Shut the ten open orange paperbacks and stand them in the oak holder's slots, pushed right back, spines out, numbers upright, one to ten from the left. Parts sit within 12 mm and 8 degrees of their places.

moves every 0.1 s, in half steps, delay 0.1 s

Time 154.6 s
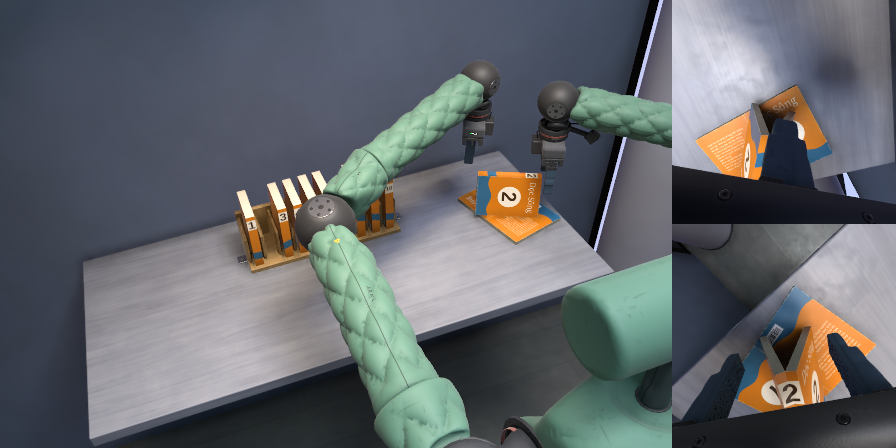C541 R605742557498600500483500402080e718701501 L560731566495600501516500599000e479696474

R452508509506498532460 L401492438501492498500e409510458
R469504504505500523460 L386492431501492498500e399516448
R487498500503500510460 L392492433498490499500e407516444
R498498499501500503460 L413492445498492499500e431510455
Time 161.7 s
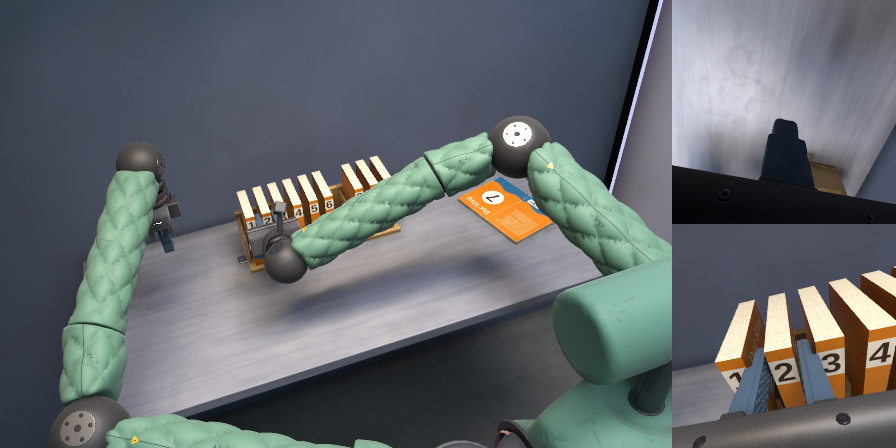C541 R440732528469521593595500532024e574675499 L393724495500600500468500595000e395704374

hold
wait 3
R506498500
hold
hold
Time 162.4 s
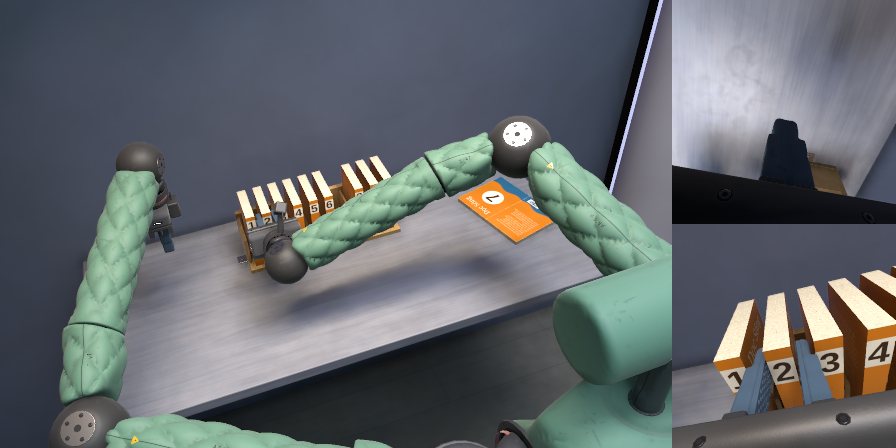C541 R441732528469521593595500532024e574675499 L393724495500600500469500595000e395704374

hold
R506494487
R512490472
R520484450
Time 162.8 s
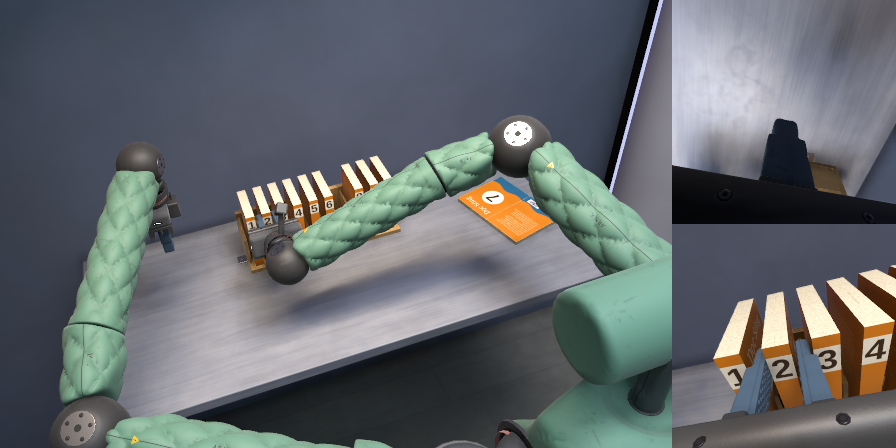C541 R441732527469521593595500532024e575675499 L393724495500600500468500595000e395704374

R530482438e496488492 L506494500
R552486453494506498500 L524498504
R577494480488514498500 L547502510502498501500
R602504512480520495500 L579506521499496502500e506502532
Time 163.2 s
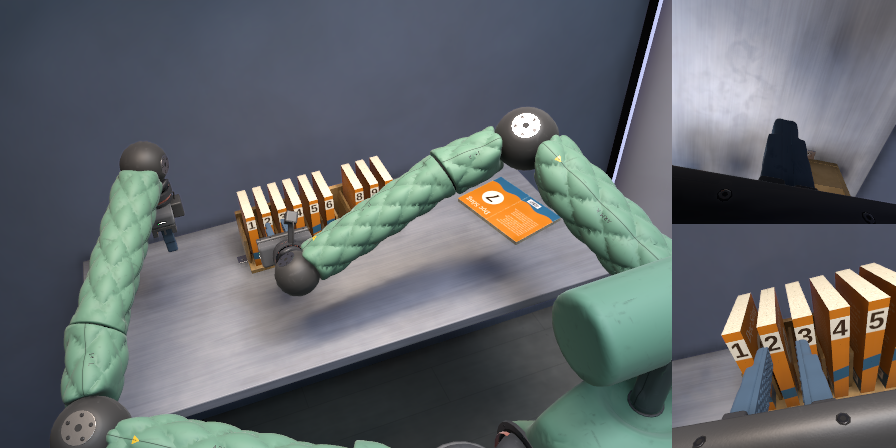C541 R449730517472524593596500529024e577670499 L396724496500600500468500595000e395705374

R617512534474526495476 L608510531499496502500e510498546
R626512546474528495500 L625512537499496502500e513502555
R628514546472528497500 L630514534500494500500e514508558
R628512545471530498500 L632514533500494500500e518504565
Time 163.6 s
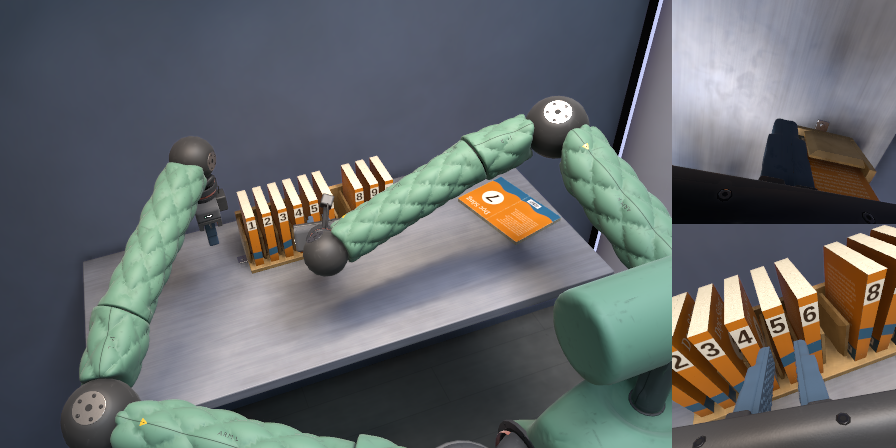C541 R474732524489540591599500512009e593670507 L419727502498600500465500594000e397704381

R628514545473530499500 L631514533500494500500
R628516545473530499500e589530535 L632514535500496500500
R628514545472530501500e595526531 L633514538500496500500
R627512544472530503500e598530528 L634514536500494500500
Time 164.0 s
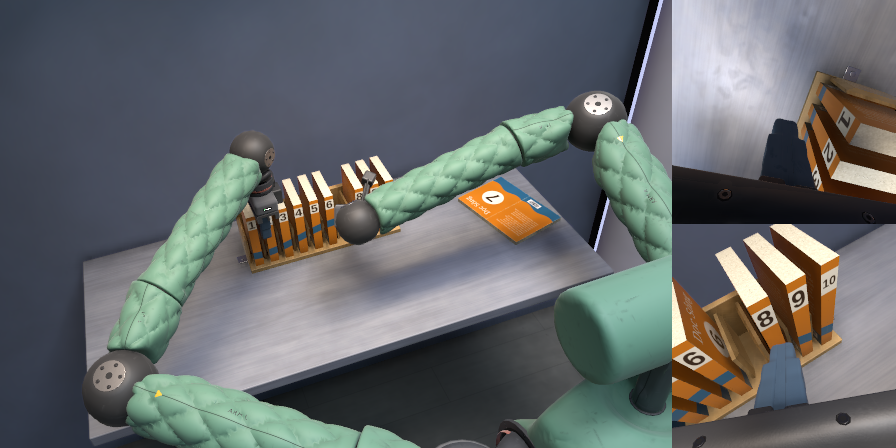C541 R500736533507558581600500491000e613674515 L446731510498600500461500592000e401704394

R623512541473528505500e600536524 L630514534500494500500
R624512539472528507500e605536520 L630514535500494500500
R623512541472528507500e603538515 L632516535
R622510540474528508500e600540509 L630516534500496500500
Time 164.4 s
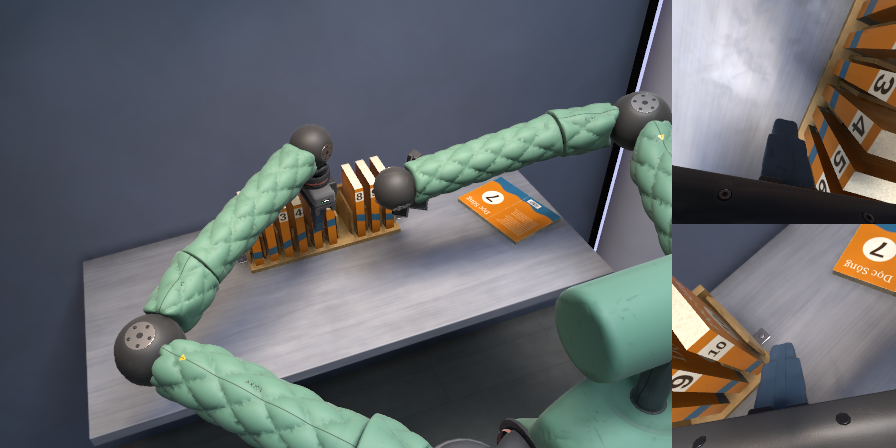C541 R527739542519574564596501470000e637679520 L474735518497600499457500590000e408704412

R620512538475528510500e602540504 L630514535499494502500
R620510538475530510500e606538499 L632514533499494502500
R618510539476528513500e599540494 L628512534500494500500
R620510539476528513500e606540488 L630516535500494500500
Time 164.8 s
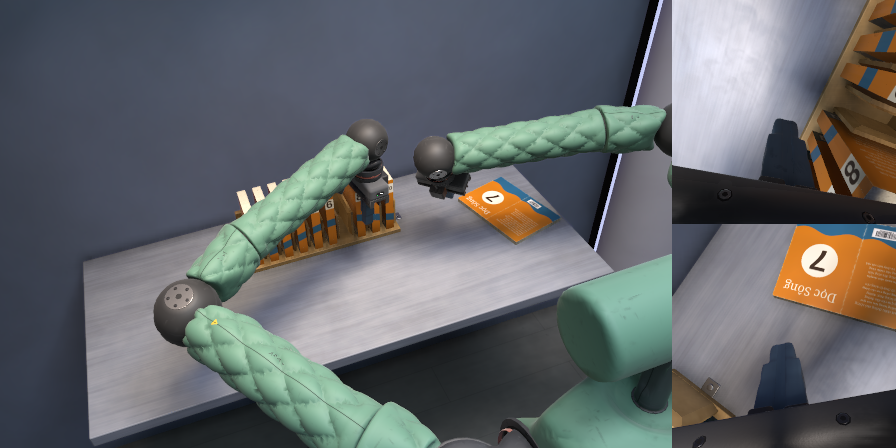C541 R552742551525586545587500451000e661685520 L502739526496600498454500589000e420703430

R618510539478528516500e603540483 L630516534500496500500
R616508538480528516500e598538479 L630514534500496500500
R613508539480528516500e593536475 L628512534500494500500
R613510539479528518500e590540472 L630514535500494500500
